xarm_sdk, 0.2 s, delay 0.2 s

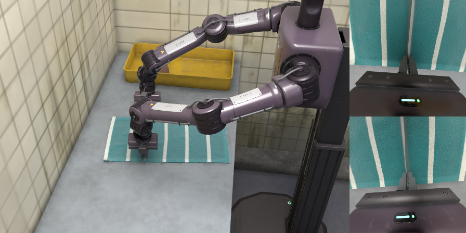R 632 -81 21, -3 25 -97, 99 12 0, 4. L 605 140 21, 4 -25 -97, -99 -12 -1, 4. Base. Camera 309 1381 1266, 11 -76 -64, -99 -14 0
right.set_servo_cartesian([632.3, -80.6, 21.1, 179.8, -14.8, 97.2])
right.set_gripper_position(29)
left.set_servo_cartesian([604.6, 139.9, 21.0, -179.7, -14.8, -83.2])
left.set_gripper_position(29)
base.move(0.0, 0.0, 0.0)

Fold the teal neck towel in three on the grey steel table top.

right.set_servo_cartesian([612.7, -81.8, 87.6, 178.2, -14.9, 97.5])
right.set_gripper_position(0)
left.set_servo_cartesian([587.7, 136.3, 88.7, -178.1, -15.0, -83.6])
left.set_gripper_position(0)
base.move(0.1, -0.1, 0.0)
